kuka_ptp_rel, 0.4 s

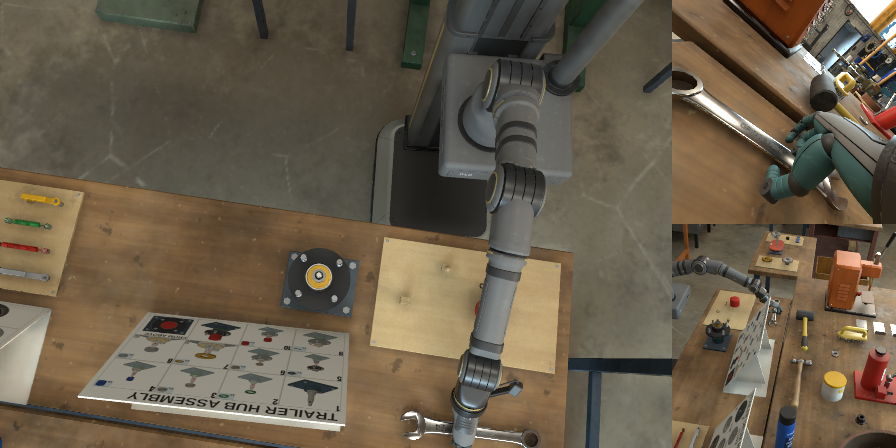R joints 5 62 -3 47 9 32 1, 724 -45 -4, 5 11 -99, 98 -18 3, 25, tips 16 13 90, 14 65 92, 5 37 62. Torso joints 503. Base. Camera 606 -317 1172, -23 -1 -97, -8 100 1

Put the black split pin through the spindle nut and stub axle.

PTP_REL {A1 5.82, A2 -19.16, A3 6.26, A4 24.81, A5 3.20, A6 -4.51, A7 -7.80}
GRIP(27.3)
SET_thumb({thumb_x -2.8, thumb_y 0.4, thumb_z 1.5})
SET_index({index_x -1.0, index_y 1.7, index_z 0.0})
